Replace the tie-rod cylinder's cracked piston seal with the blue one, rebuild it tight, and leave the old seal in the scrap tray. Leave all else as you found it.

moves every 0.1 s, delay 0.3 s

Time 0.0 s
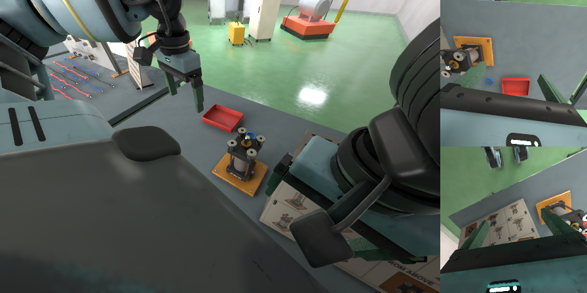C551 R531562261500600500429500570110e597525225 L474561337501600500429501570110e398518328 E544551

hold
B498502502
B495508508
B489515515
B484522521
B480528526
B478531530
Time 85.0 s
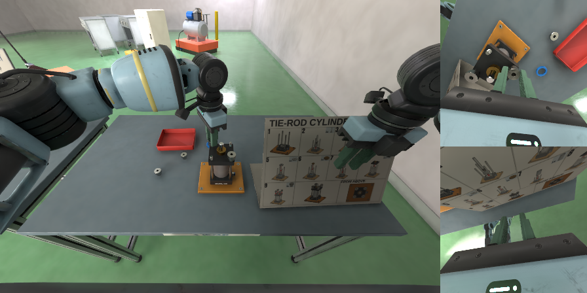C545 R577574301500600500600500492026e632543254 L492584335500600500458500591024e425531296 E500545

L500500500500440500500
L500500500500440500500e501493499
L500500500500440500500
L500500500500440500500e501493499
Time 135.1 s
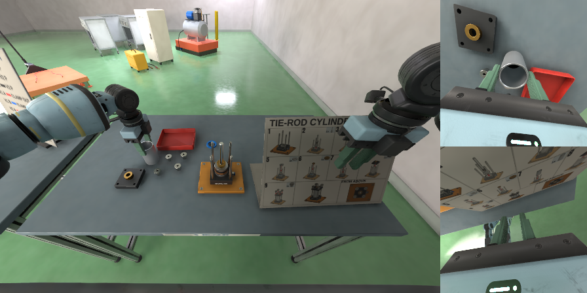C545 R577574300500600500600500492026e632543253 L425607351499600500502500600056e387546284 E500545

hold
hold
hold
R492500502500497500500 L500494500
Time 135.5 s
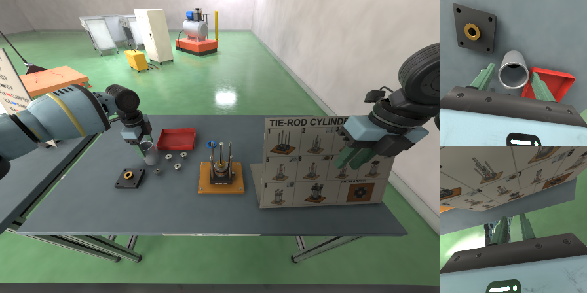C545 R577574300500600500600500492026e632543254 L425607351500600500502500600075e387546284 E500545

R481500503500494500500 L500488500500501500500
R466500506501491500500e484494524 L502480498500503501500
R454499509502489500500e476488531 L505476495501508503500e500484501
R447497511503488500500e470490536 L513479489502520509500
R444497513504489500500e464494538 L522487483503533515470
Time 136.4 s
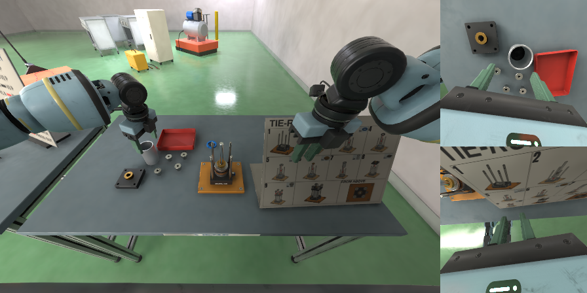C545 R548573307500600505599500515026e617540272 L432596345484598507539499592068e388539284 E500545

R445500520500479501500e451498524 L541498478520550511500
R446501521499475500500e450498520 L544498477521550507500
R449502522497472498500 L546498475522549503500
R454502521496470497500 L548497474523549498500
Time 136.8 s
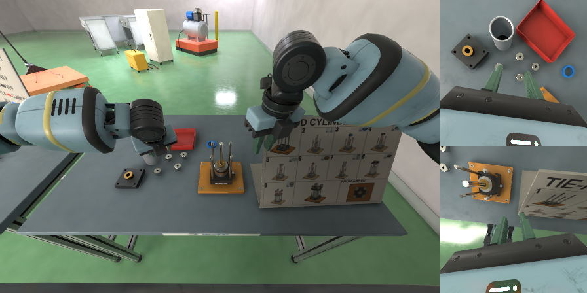C545 R524572315497600508593500536026e598538286 L448596335480587546591499541045e388535284 E500545

R467503517497475497500 L549498473522549494500
R480502512498482497500 L548498473519546491500
R491501506 L544500480514536491500
R498501502500497500500 L538502489509525493500
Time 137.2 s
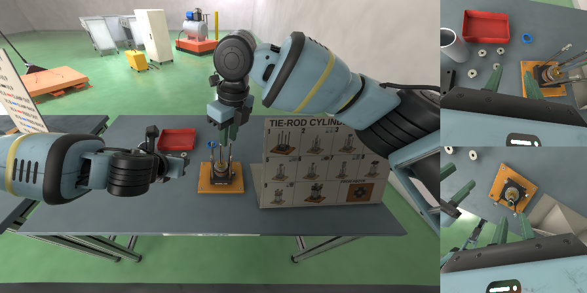C545 R503573324498600501571501571026e575537294 L468595323524565572595500468045e382538279 E500545

L528503498504513496500
L518503504501504498500
L508502504
L502501502500500499500
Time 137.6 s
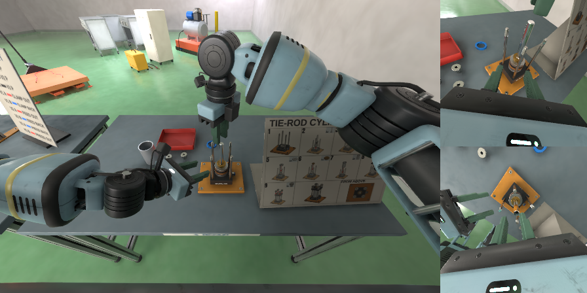C545 R500574327500600499562500579026e567536295 L486595316563548561570500428045e377546275 E500545

hold
hold
hold
hold
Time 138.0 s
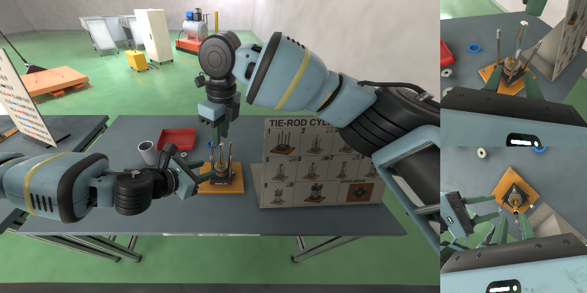C545 R500574327500600499562500579026e567537295 L489596317564547560569500427045e380548278 E500545

R500504502 L504504505
R501509503 L510508511
R502514504 L517511517
R502517504 L521512520
R501515502 L520511519
R500510501 L516509516
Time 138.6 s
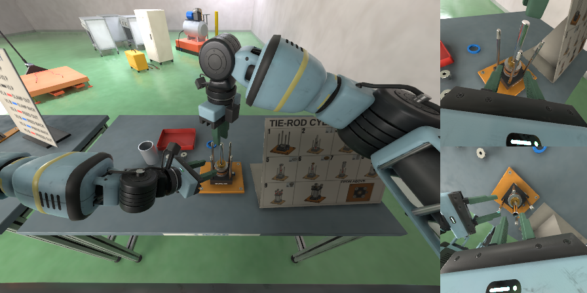C545 R500576328500600499562500579026e567538295 L491597319564547561569500427045e382550280 E500545

R500505500 L511505511
L507503507
L504501503
hold
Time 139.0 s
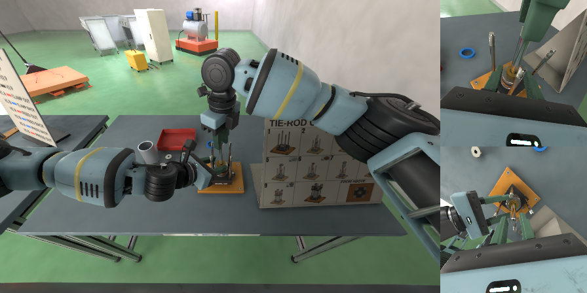C545 R500582328500600499562500579026e567541295 L499602327564547560569499427045e391553285 E500545

hold
R500500500500500500474 L499500500500500501479
hold
L500500500500500500500
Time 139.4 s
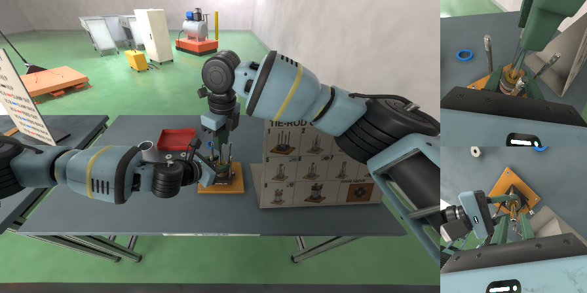C545 R500582328500600499562500579026e568541295 L501603329564547561569500427045e393553287 E500545

hold
hold
R500500500 L500500500500500500492
hold
hold
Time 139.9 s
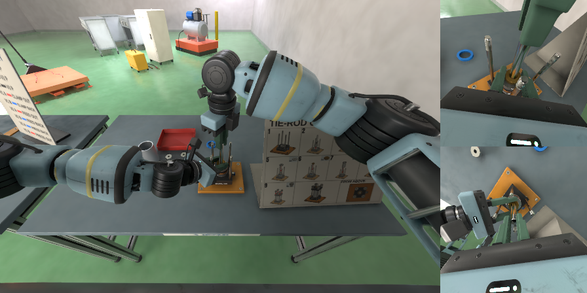C545 R500582328500600499562500579013e568541295 L501602329564547561569500427031e393553287 E500545

R500500500500524500500e501497500
R500500500500548500500
R500500500500557500500
R500500500500558501500e501499500
R500500500500558501500
R499500500500558501500
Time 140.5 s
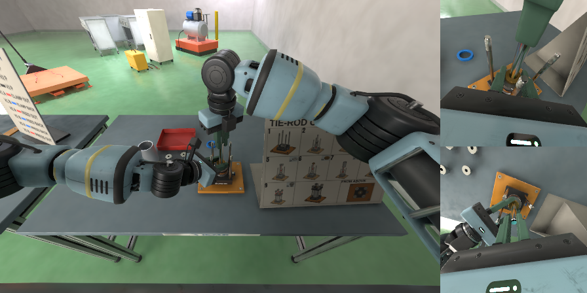C545 R500582328500600500590500544013e568540295 L501602329564547561569500427031e393553287 E500545

R499500500500558501500
R499500500500558501500e501498500
R499500500500558501500
R499500501500558501500
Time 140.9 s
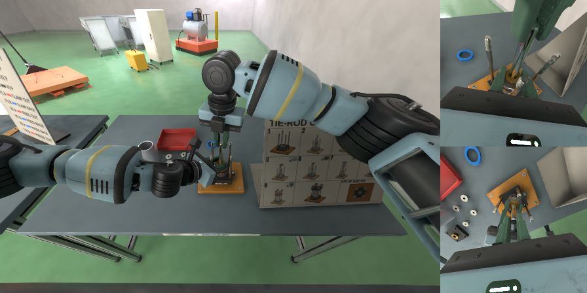C545 R500582328500600500592500460013e568541295 L501602329564547561569500427031e393553287 E500545

R499500501500558501500
R499500501500558501500e500500500
R499500501500558501500
R499500501500558501500e500498500
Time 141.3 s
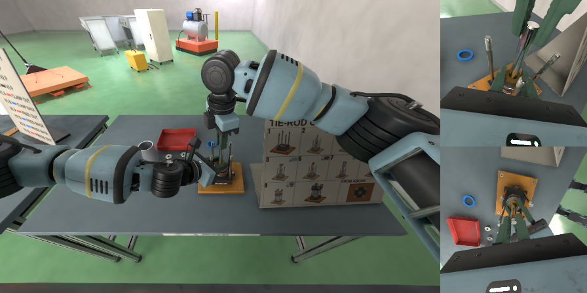C545 R500582328501600500529500404013e568541295 L501602329564547561569500427031e393553287 E500545

R499500501500558501500
R500500501500558501500 L501500501
R500500501501558501500
R499500501501558501500e501498500
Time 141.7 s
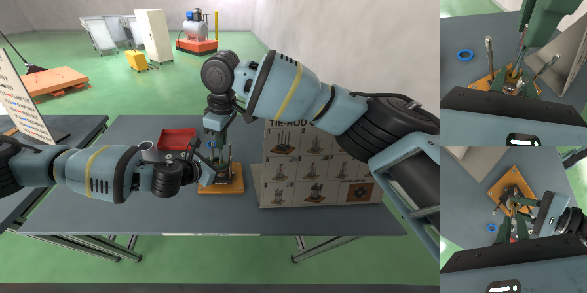C545 R500582328501600500446500416013e568541295 L501602329564547560569500427031e393553287 E500545

R499500501500558501500
R500500501500558501500
R500500501500558501500
R499500501500558501500e500498500 L500500500
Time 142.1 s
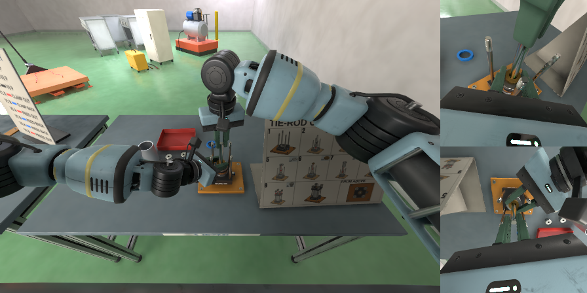C545 R500582328501600500401501487013e568541295 L501602329564547560569500427031e393552287 E500545

R499500500500558500500
R500500500500558500500
R500500500500558501500
R500500501500554501500e501499500
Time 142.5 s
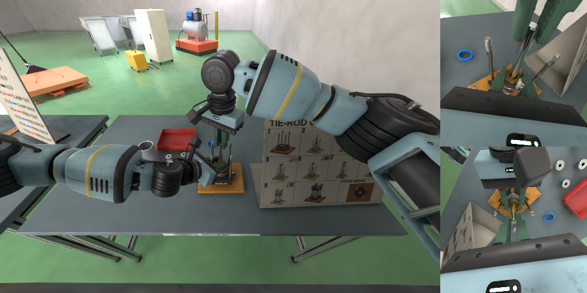C545 R500582328501600499426501567013e568541295 L501602329564547560569500427031e393552287 E500545

R500500501500534501500
hold
R500500500501502500500
hold
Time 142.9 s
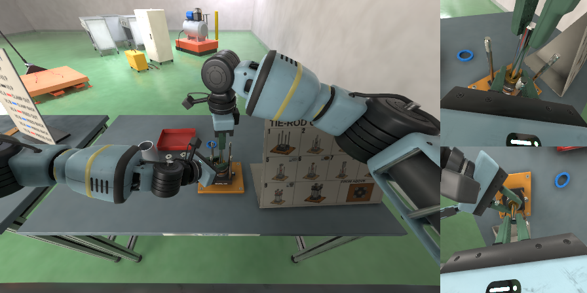C545 R500582328500600499496501600013e567541295 L501602329564547561569500427031e393553287 E500545

hold
R500500501500500500511
hold
hold
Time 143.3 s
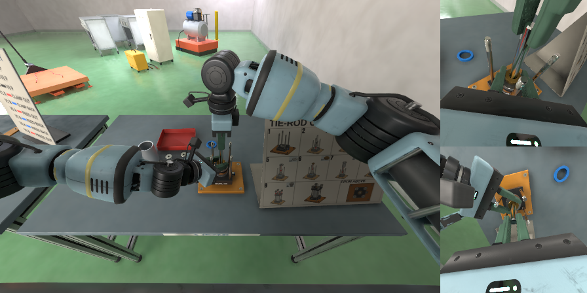C545 R500582328500600500500500600013e568541295 L501602329564547561569500427031e393553287 E500545

hold
R500500500500496500500
R500500500500476500500
R500500500500455500500
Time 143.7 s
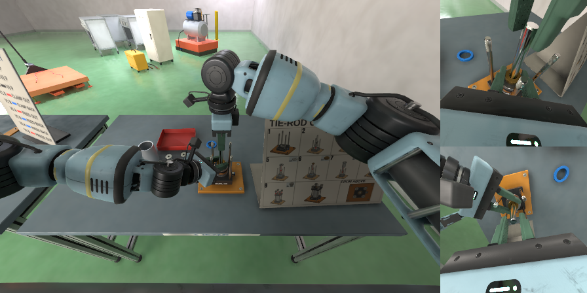C545 R500582329500600500500500600024e568541295 L501602329564547561569500427031e393553287 E500545

R500500500501445500500
R500500500501443500500e501498500
R500500500500443500500
R500500500500443500500
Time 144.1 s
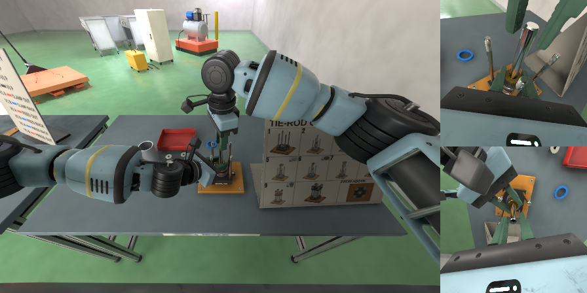C545 R500582329500600500457501590024e567541295 L501602329564547561569500427031e393553287 E500545

R500501500500443500500e500499500
R500500500500443499500
R500499500501443499500
R500500500500443500500
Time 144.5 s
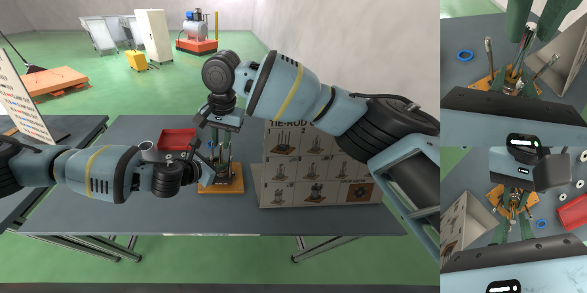C545 R500582328500600500404500527024e568541295 L501602329564547561569500427031e393553287 E500545

R501501500500443500500e502499500
R500501500500443500500
R500500500501443500500
R500499500501443500500e501498500
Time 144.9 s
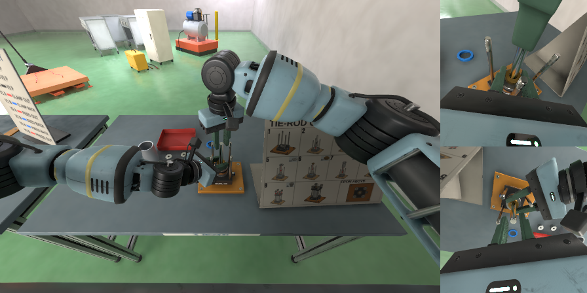C545 R500582328500600500417500445024e568541295 L501602329564547561569500427031e393553287 E500545

R500500500500443499500
R500500500500443499500
R499500500500442500500
R500500500500442500500e500498500
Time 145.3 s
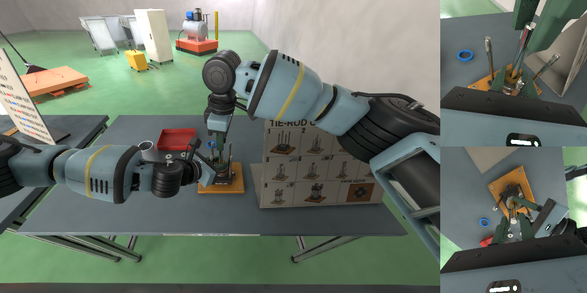C545 R500582328500600501487501401024e568541295 L501602329564547561569500427031e393553287 E500545

R500500500501443500500
R500500500501443500500
R500500500500443500500
R500500500500443500500e500498500
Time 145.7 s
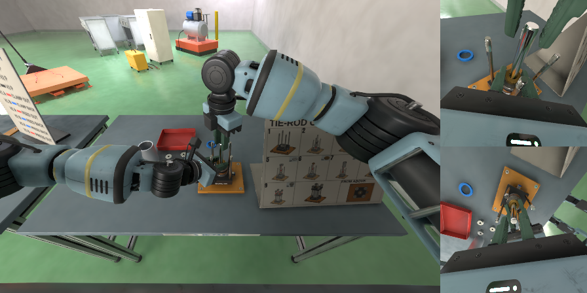C545 R500582328500600500567500425024e568541295 L501602329564547561569500427031e393553287 E500545

R500500500500446500476
R501500500501465500500
R500500500500486500500
R500500501500497500500
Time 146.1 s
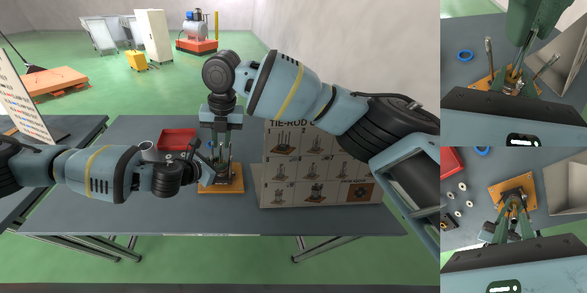C545 R500582328500600500600500501023e568541295 L501602329564547561569500427031e393553287 E500545

R500500500500503500500
R500500500500522500500
R500500500500543500500
R500500501500554500500e500498500
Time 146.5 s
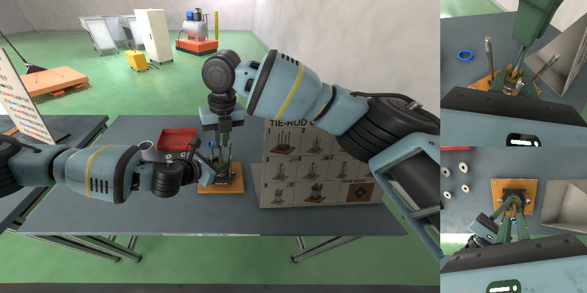C545 R500582328500600499598500522013e568541295 L501602329564547561569500427031e393552287 E500545

R500500500500557500500
R500500500500558500500
R500500501500557501500e500499500
R499500501500557501500
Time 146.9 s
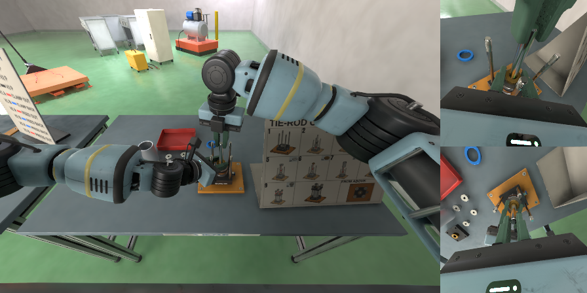C545 R500582328500600500592500460013e568541295 L501602329564547560569500427031e393552287 E500545

R500500501500558501500
R499500500500558501500e501500500
R500500500500557501500
R500500501500557501500
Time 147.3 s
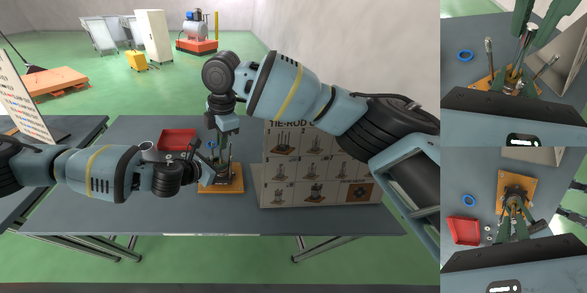C545 R500582329500600500529500404013e568541295 L501602329564547561569500427031e393552287 E500545

R500500501500557500500e500499500
R500500501500557500500
R500500500500557500500
R500500501500558501500e500499500
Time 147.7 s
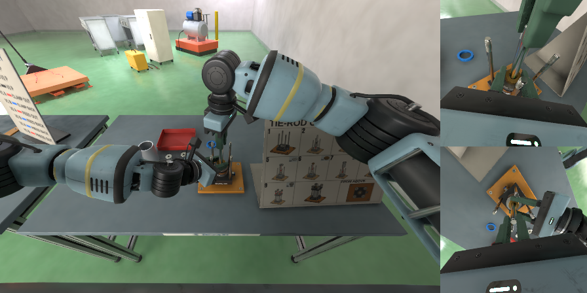C545 R500582328500600500447500415013e568541295 L501602329564547561569500427031e393552287 E500545

R500500500500558501500
R500500500500557501500 L500500501
R500500500499557501500e500500500
R500500501499557501500
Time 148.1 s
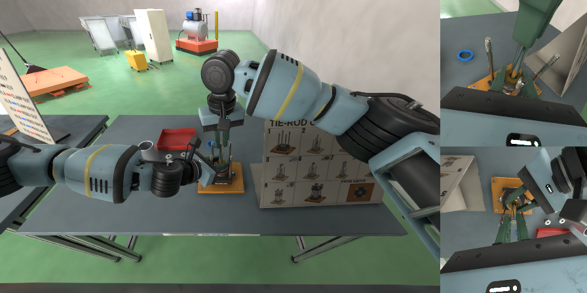C545 R500582328501600500401501484013e568541295 L501602329564547560569500427031e393552287 E500545

R499500500500557501500
R499500500500558500500e500500500
R499500500500558501500
R500500500500556501500
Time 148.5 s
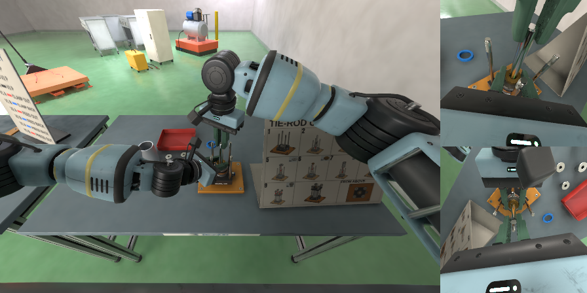C545 R500582329501600500423501564013e568541295 L501602329564547560569500427031e393552287 E500545

R500500501500538501500
R500500501500515500500
R500500500500503500500
hold
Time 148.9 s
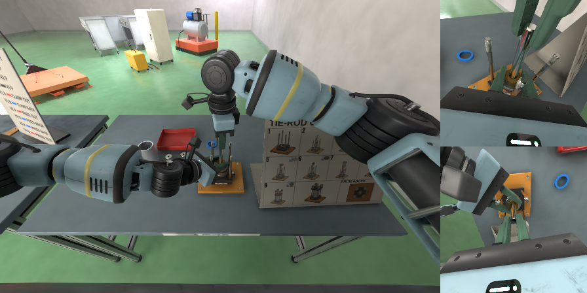C545 R500582328500600500494500600013e568541295 L501602329564547560568500427031e393552287 E500545

R500500500500500500511
hold
hold
hold
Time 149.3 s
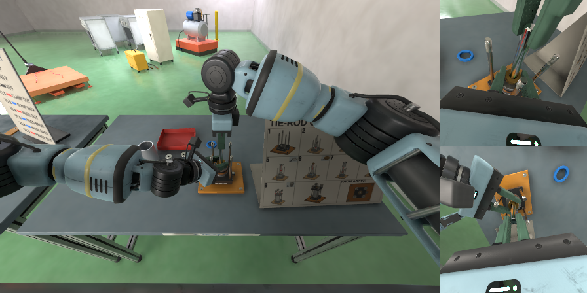C545 R500582328500600500500500600013e568541295 L501602329564547560568500427031e393552287 E500545

R500500501500499500500
R500500501500481500500e500497500
R500501500500458500500
R500501500500446500500
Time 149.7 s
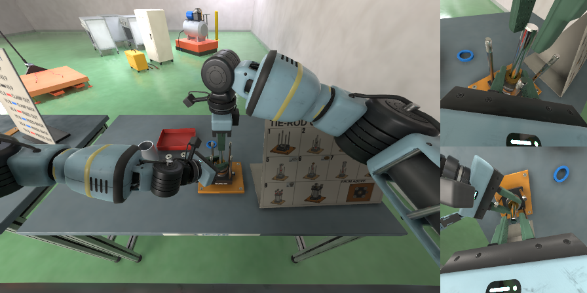C545 R500582328500600500500500600024e568541295 L501602329564547560569500427031e393552287 E500545

R500500500500443500500e500498500
R500500500500443500500
R500500500500443500500
R500501500500443500500
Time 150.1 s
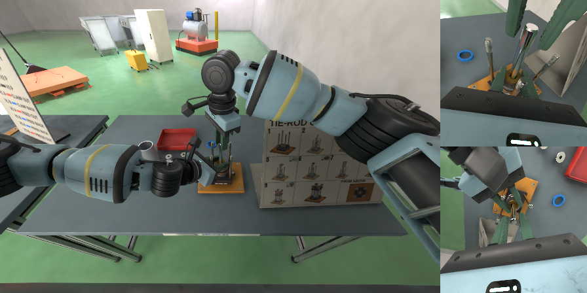C545 R500582328500600500442500582024e568541295 L501602329564547561569500427031e393552287 E500545

R500500501501443500500e500498500
R500500501501443500500
R500500500501443499500
R500501500500443499500e500499500
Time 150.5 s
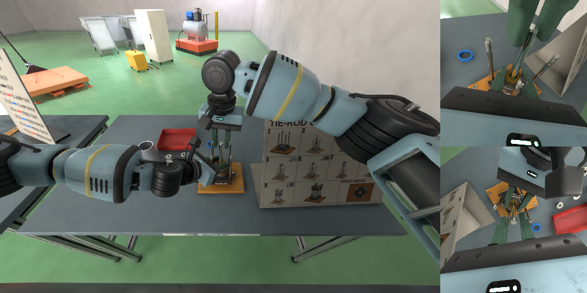C545 R500582328500600500402500520024e568541295 L501602329564547561569500427031e393552287 E500545

R500500500500443500500
R500500500500443500500
R500500500500442500500
R500500501501442499500e499497500
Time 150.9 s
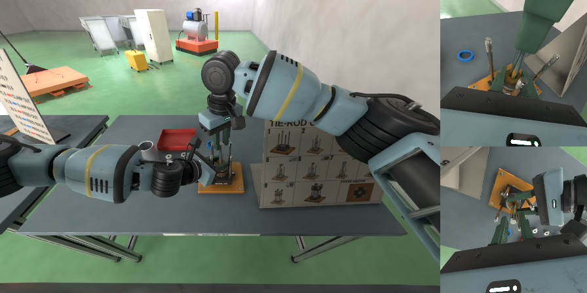C545 R500582328500600500427500432024e568541295 L501602329564547561569500427031e393552287 E500545

R500500501501443500500
R500500500500443500500
R500501500500443500500
R500500500501443500500e501498500
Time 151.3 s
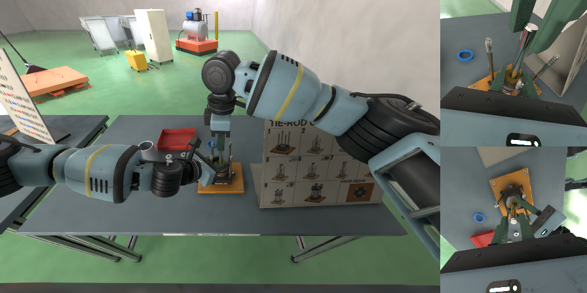C545 R500582329500600501505501400024e568541295 L501602329564547560569500427031e393552287 E500545

R500500500501443500500
R500500500501443499500
R500500500500443499500
R500500500500444500476e500498500
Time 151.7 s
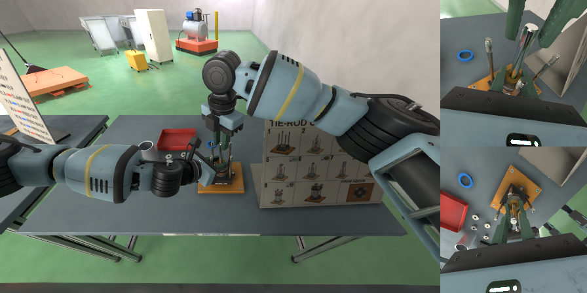C545 R500582328499600500578501438024e568541295 L501602329564547561569500427031e393552287 E500545

R500500501500460500500
R500500501500483500500
R500500500500496500500
R500500500500500500500
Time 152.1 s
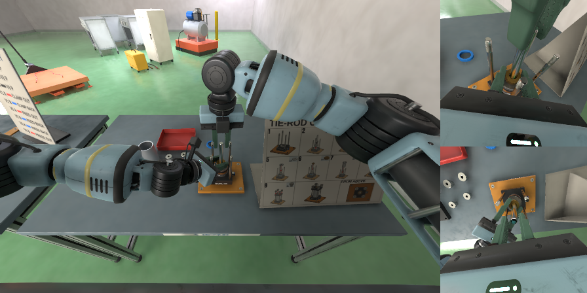C545 R500582328500600500599500515016e568541295 L501602329564547560569500427031e393552287 E500545

R500500500500517500500
R500500500500540500500
R500500500500554500500e500499500
R500500500500557501500
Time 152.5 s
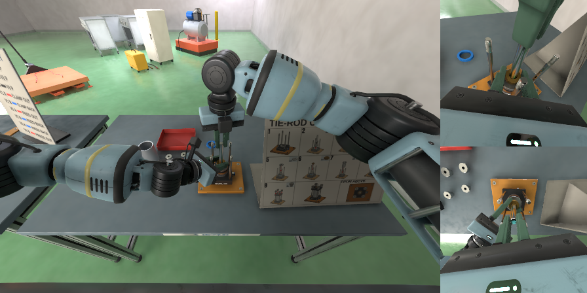C545 R500582328500600500597500522013e568541295 L501602329564547560569500427031e393552287 E500545

R500500500500557501500
R499500501499557501500e500499500
R499500501499557501500 L500500501
R500500500500558500500
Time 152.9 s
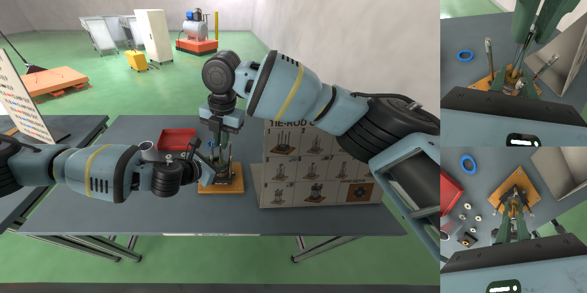C545 R500582328500600500583500445013e568541295 L501602329564547560568500427031e393552287 E500545

R500500500500558501500
R500500500500557501500e501498500
R500500501500557500500
R500500501500557500500
